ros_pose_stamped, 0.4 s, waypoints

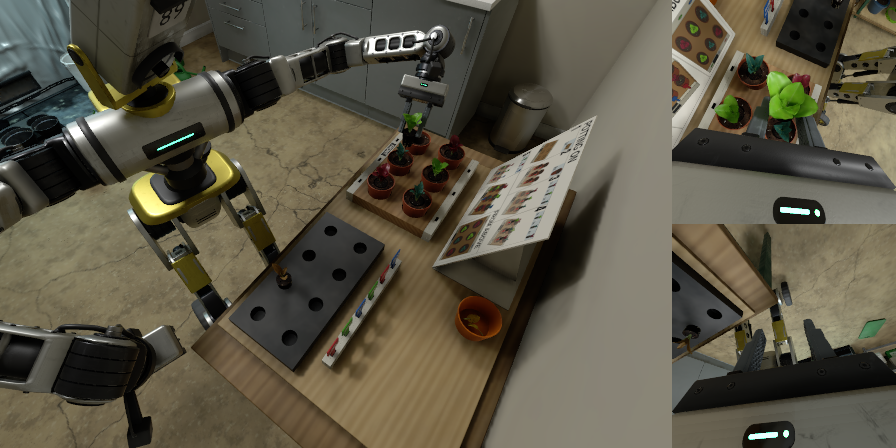R 403 -220 175, -34 3 -94, -7 -100 0, 54. L 288 503 208, 28 -59 -76, -90 -43 0, 35. Base. Camera 702 -84 748, -46 38 -81, 64 77 0
right_pose: {position: {x: 0.4030, y: -0.2201, z: 0.1747}, orientation: {x: -0.984, y: 0.032, z: 0.172, w: 0.007}}
right_gripper: {position: 0.0536}
left_pose: {position: {x: 0.2876, y: 0.5026, z: 0.2083}, orientation: {x: 0.792, y: -0.503, z: 0.293, w: 0.185}}
left_gripper: {position: 0.0346}
base: {forward: 0.0000, left: 0.0000, turn_left: 0.000}

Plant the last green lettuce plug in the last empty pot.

right_pose: {position: {x: 0.4030, y: -0.2201, z: 0.1741}, orientation: {x: -0.984, y: 0.032, z: 0.173, w: 0.007}}
left_pose: {position: {x: 0.2370, y: 0.6219, z: 0.1512}, orientation: {x: 0.865, y: -0.366, z: 0.315, w: 0.134}}
left_gripper: {position: 0.0316}
base: {forward: -0.0001, left: 0.0000, turn_left: 0.000}
